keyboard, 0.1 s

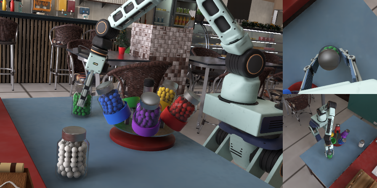R -193 316 1160, -25 97 -3, -14 -1 99, 75. Base. Camera 383, 3 23 97, 99 -11 0

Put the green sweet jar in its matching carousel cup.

> r6 x10
